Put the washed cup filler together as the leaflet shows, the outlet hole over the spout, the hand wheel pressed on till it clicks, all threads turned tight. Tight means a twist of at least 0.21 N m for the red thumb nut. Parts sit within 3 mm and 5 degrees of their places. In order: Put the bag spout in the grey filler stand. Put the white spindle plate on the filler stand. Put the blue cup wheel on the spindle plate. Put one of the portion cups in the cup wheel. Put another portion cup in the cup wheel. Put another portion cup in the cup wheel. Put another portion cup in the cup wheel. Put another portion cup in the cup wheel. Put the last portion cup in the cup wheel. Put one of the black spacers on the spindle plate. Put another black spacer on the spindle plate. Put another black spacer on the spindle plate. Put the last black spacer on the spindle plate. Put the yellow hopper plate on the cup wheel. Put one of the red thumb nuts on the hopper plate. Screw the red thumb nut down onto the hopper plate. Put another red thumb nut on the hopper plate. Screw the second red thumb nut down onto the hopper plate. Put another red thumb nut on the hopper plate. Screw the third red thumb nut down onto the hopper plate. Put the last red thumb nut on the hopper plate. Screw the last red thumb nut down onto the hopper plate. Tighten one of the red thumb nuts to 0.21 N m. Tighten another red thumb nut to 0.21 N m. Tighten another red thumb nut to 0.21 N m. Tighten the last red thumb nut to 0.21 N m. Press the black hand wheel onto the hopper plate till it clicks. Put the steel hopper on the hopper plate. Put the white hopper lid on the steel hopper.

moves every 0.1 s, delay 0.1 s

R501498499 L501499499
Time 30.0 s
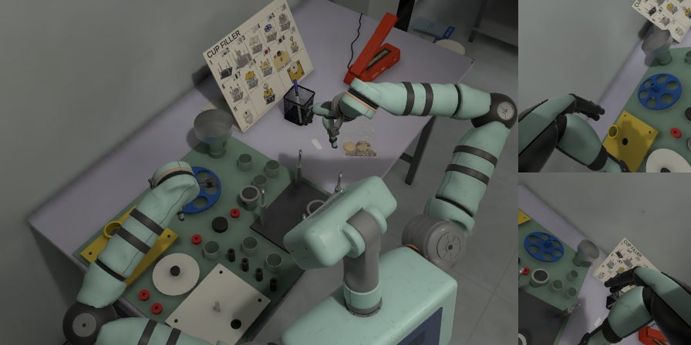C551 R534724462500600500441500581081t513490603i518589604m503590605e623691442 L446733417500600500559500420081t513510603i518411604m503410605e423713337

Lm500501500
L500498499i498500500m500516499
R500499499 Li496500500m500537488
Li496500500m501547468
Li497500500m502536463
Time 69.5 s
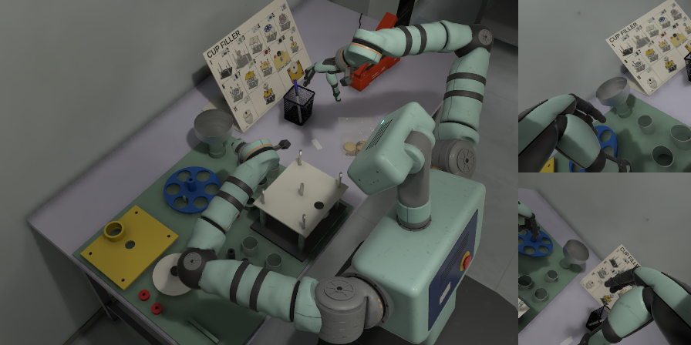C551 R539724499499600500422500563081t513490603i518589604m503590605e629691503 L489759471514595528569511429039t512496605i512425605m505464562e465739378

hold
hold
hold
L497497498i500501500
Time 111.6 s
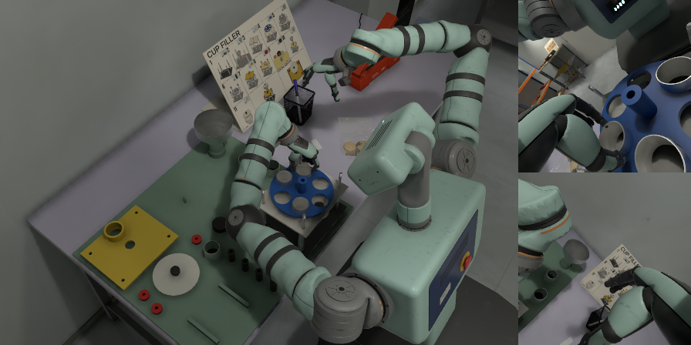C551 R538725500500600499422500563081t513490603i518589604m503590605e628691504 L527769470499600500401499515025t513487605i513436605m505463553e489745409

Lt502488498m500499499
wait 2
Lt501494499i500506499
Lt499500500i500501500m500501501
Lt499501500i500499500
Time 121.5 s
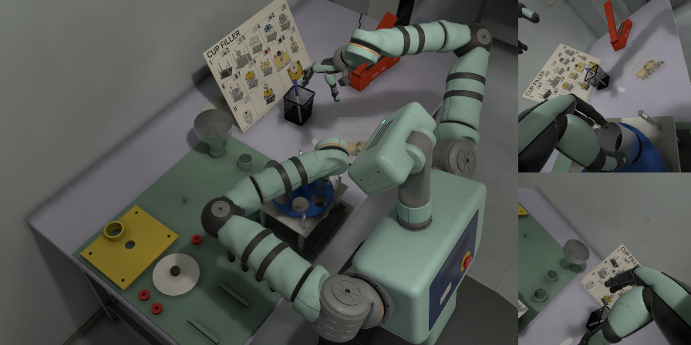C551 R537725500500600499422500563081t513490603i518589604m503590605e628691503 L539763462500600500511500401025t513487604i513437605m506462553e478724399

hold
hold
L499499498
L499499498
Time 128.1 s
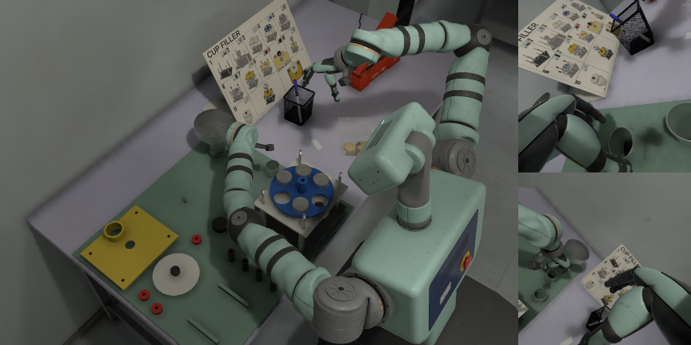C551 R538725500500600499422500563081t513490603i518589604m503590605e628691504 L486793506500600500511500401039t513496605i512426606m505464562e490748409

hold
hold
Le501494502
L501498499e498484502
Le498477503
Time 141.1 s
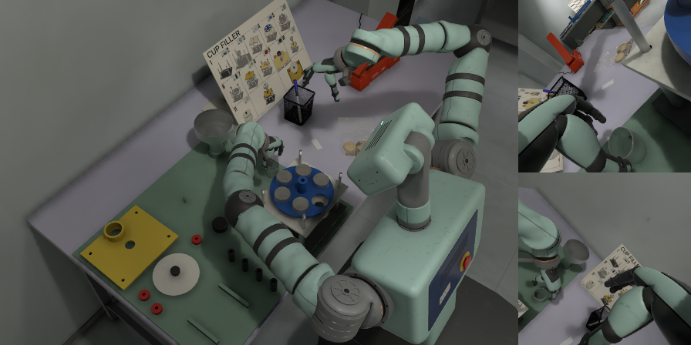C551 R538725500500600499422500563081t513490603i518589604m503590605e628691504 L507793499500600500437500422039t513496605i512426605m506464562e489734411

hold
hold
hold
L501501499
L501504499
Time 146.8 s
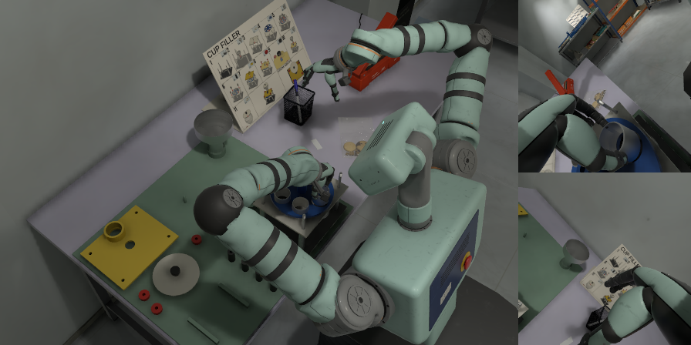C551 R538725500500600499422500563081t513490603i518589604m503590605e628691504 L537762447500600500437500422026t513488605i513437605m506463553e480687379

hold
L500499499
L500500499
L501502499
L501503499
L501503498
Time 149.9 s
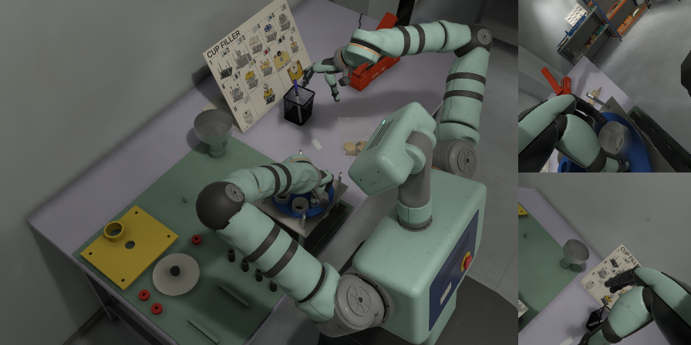C551 R538725500500600499422500563081t513490603i518589604m503590605e628691504 L537770447500600500437500422034t513493605i513429606m506464560e480689382

L499489498
L497481496
L489478491500499499500
L479479485499498498500
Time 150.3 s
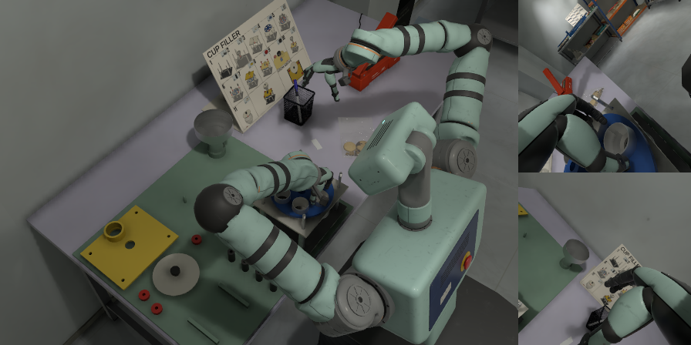C551 R538725500500600499422500563081t513490603i518589604m503590605e628691504 L536765447500600500437500422034t513493605i513429606m506464562e479688379

L468485479498497497500
L460493474497495496500
L457501471497494495500m500500501e482521453
L457508471496494495500e486522456
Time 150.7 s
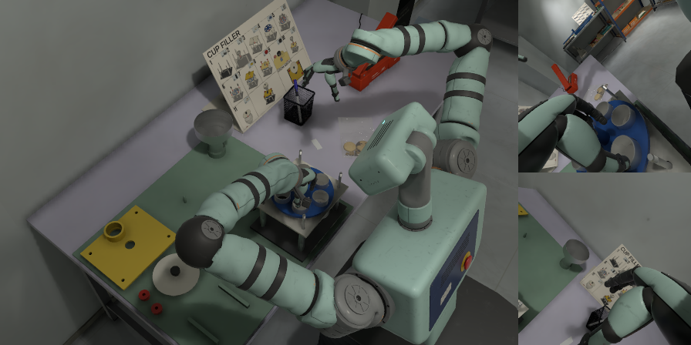C551 R537725500500600499422500562081t513490603i518589604m503590605e628691504 L523759439504600498442501419034t513493605i513429606m506464562e470693362

L458514472496494495500e489524459
L458519473496494495500e492524463
L460524474496494495500e495523469
L463528476496493495500
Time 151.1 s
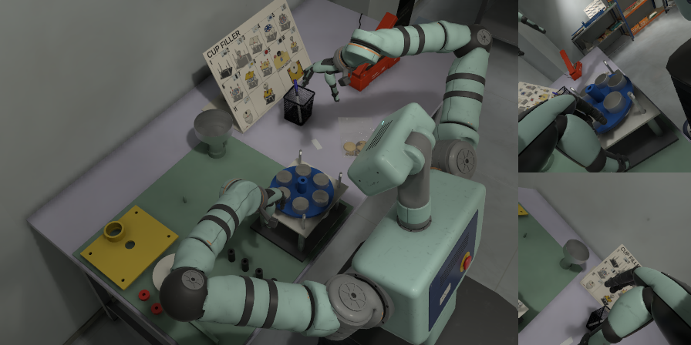C551 R537725500500600499422500563081t513490603i518589604m503590605e628691504 L504765427513599494449501414034t513493605i513429606m506464563e465703343

L467534478496493495500
L471537482497494495500
L480537486498496497500
L488534491498497498500
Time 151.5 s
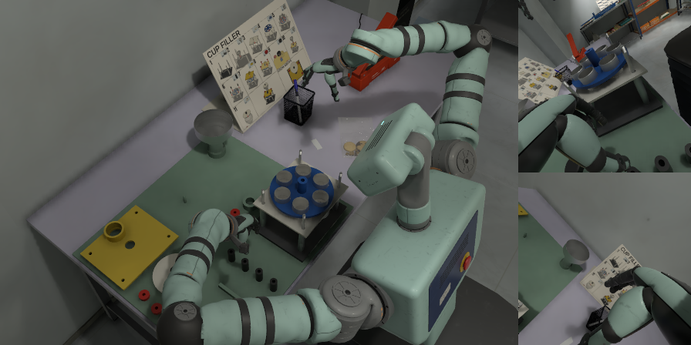C551 R537724500500600499422500563081t513490603i518589604m503590605e628691504 L490780418522597491458501409034t513493605i513429606m506464563e464713333

L494526496
L498516498
L501507499
Le499499504
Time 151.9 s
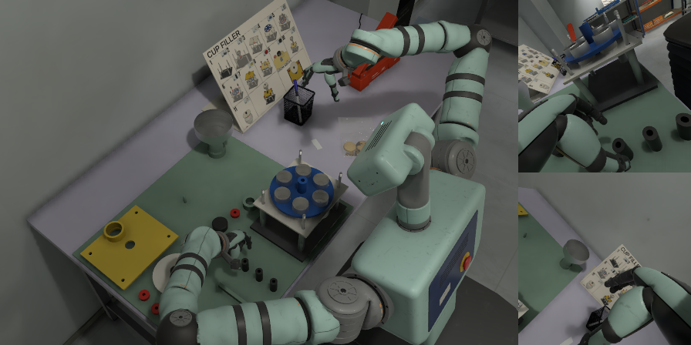C551 R537724500500600499422500563081t513490603i518589604m503590605e628691504 L486792415525596490460500408034t513493605i513429606m506464563e463719333

Re498498500
L500498500
hold
L501500499t500499500i500501500
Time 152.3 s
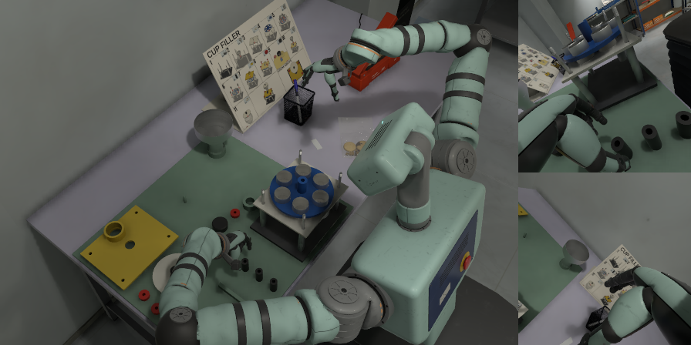C551 R537724500500600499422500562081t513490603i518589604m503590605e628691503 L486793416524596490460500408034t513493605i513429606m506464563e463718334

L501503501t500493500i500507500
L501507501500501501500t500499500i500501500
L501509500t500494499i500505499m500500498
L501509500t500498500m500499500
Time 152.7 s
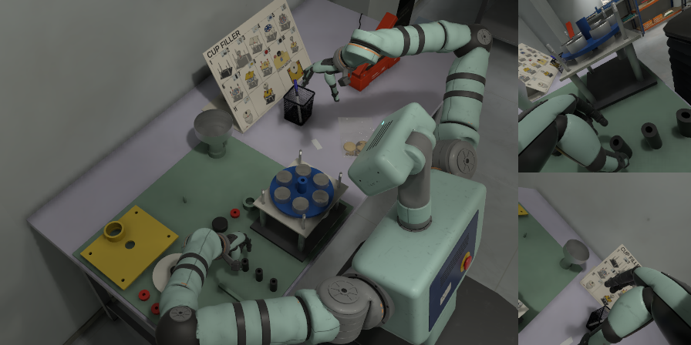C551 R537725500500600499422500563081t513490603i518589604m503590605e628691503 L486795416524597489460500408028t513489605i513433606m506464563e462719335

L501509500t500496500i500505500
L501508499t500499500i500501500m500500501
L501507499t500495500i501505500m500500499
L501505500t499500500i500501500m499500500
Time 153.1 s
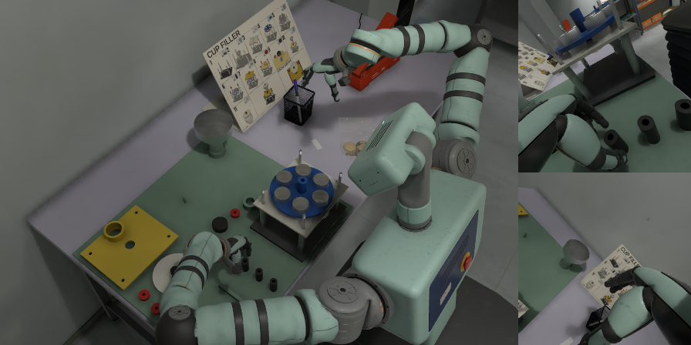C551 R537724500500600499422500563081t513490603i518589604m503590605e628691503 L486799416523597489460500409024t513486605i513436605m506463562e462722336

L501502500t499496499i500505499m500500499
Lt499500500i499499500m500500501
L501499499
Lt500501500
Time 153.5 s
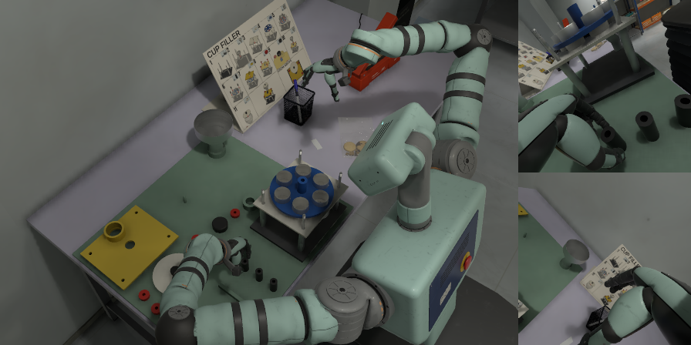C551 R537724500500600499422500563081t513490603i518589604m503590605e628691503 L486801416523597489460500409021t512484604i513438605m505463562e461723337

Lt500497500i500502500
Lt500495500i500504500
Lt500495500i500504500
Lt500495500i500504500
Lt500496500i500504500
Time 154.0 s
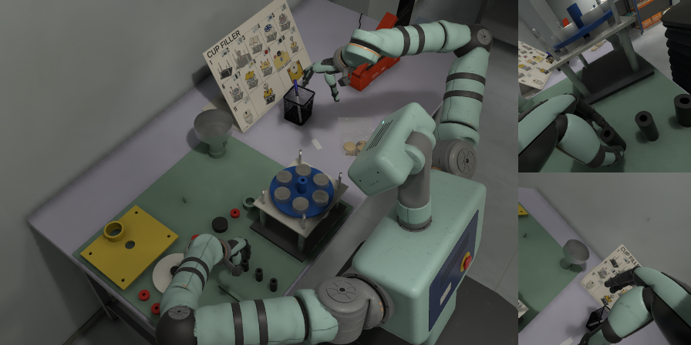C551 R537725500500600499422500563081t513490603i518589604m503590605e628691503 L486801416523597489460500409015t513480604i513441605m505463563e461723337

Lt500496500i500504500
Lt500496500i500504500
Lt500496500i500504500
Lt500496500i500505500
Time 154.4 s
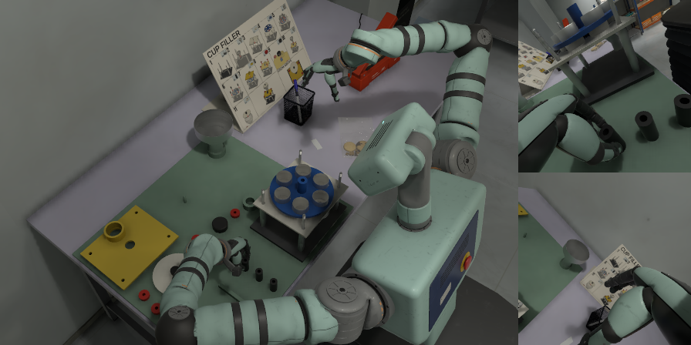C551 R537724500500600499422500563081t513490603i518589604m503590605e628691503 L486801416523597489460500409009t513475605i513445605m505463563e461723337

Lt500499500i500501500
Lt501495498i501505498m500500499
Lt501491497i502508497m500500497
L501498499
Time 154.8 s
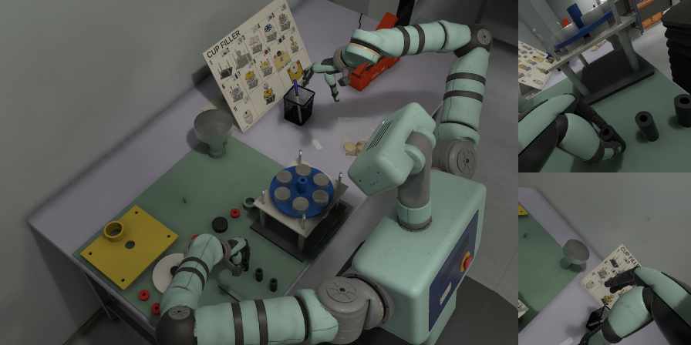C551 R537724500500600499422500563081t513490603i518589604m503590605e628691503 L486801416523597489460500409007t513474604i513447605m505463562e461723337

L501493499t501491498i501508498m500500497
L501486500m500500497
L501477500
L501469501m500500497
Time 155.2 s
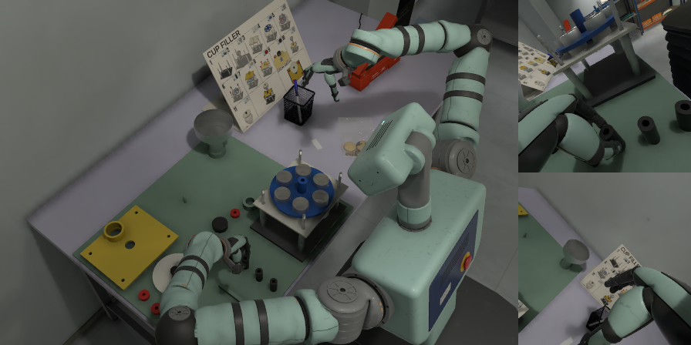C551 R537725500500600499422500563081t513490603i518589604m503590605e628691503 L486797416523597489459500409006t513474604i513447605m505463558e462722336

L504464508
L507461516
L509459523m500500498e500480518
L511458528
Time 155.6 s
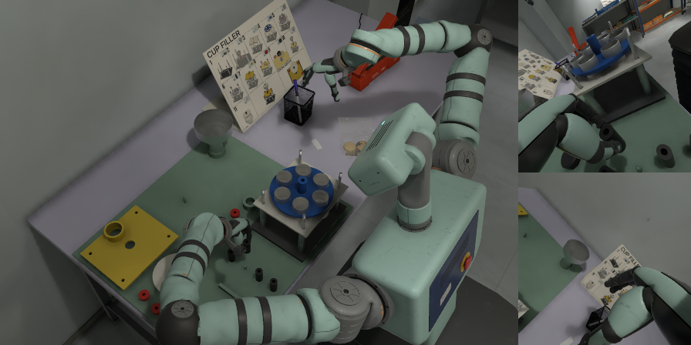C551 R537724500500600499422500563081t513490603i518589604m503590605e628691503 L488782421523597489460500409006t513474604i513447605m506463556e463715336

L513458531
L513459532m500500498
L514461533
L514465533
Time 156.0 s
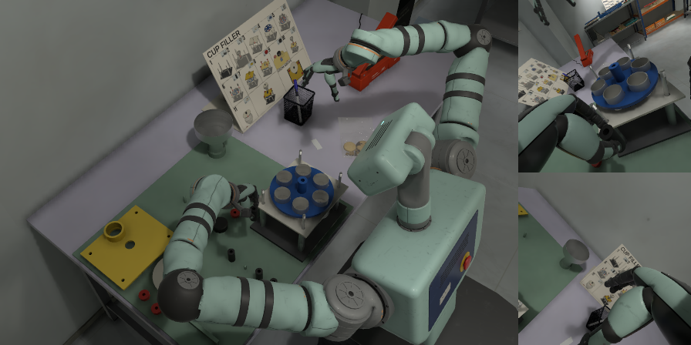C551 R537725500500600499422500563081t513490603i518589604m503590605e628691504 L493764435523597489459499409006t513474604i513447605m506463554e464706347

L512472530
L510481525
L507493517
L504502509
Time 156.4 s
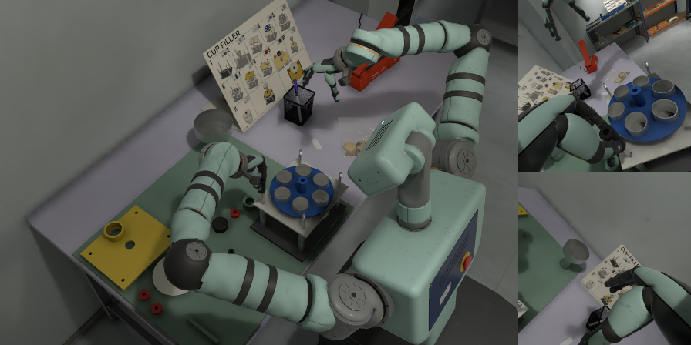C551 R537725500500600499422500563081t513490603i518589604m503590605e628691504 L498754448523597489459499409006t513474604i513447605m506463553e466701359

L502503503
hold
hold
hold
hold
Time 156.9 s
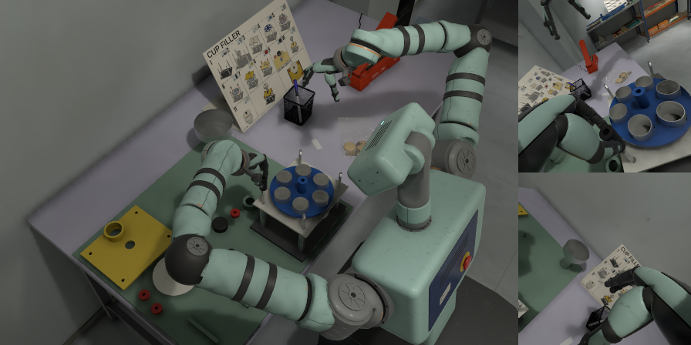C551 R537724500500600499422500563081t513490603i518589604m503590605e628691504 L499755449523597489459500409006t513474604i513447605m506463553e466702362

L499500499
L499501499499500500500
L500503499
L501504499
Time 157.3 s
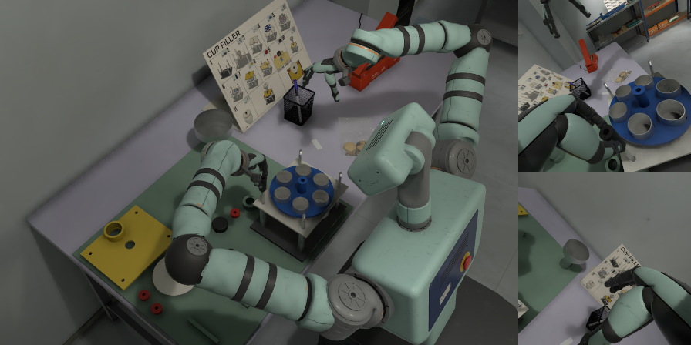C551 R537725500500600499422500563081t513490603i518589604m503590605e628691504 L498756450523597488460499409006t513474604i513447605m506463553e466702362

L501504498
L500503498
L500504499
L500504499
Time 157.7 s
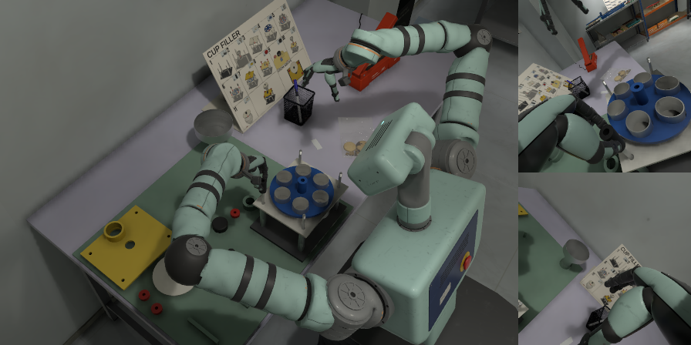C551 R537725500500600499422500563081t513490603i518589604m503590605e628691504 L498758449523597488460499409006t513473604i513447605m506463553e466703363

L501504499
L501504499
L500504499
L500504499
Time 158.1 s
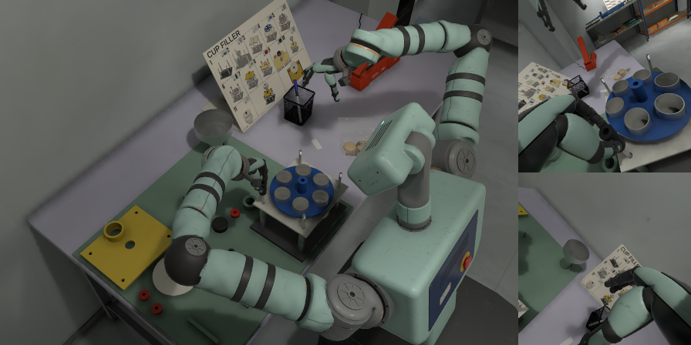C551 R538724500500600499422500563081t513490603i518589604m503590605e628691504 L498760449523597488459499409006t513474604i513447605m506463553e465704363

L501497499
hold
hold
hold
